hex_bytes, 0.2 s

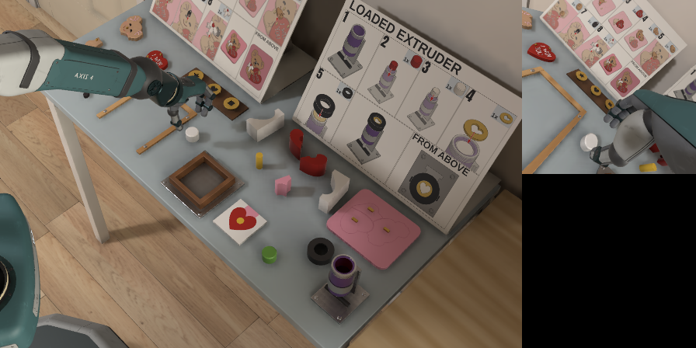R -143 1072 956, 0 100 0, 67 0 74, 46, tips 15 16 125, 21 77 126, 4 77 126. Base. Camera 1140, 0 80 60, 100 -1 0

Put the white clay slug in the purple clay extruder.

80080086F800800800851800800800800800800800800800800800800
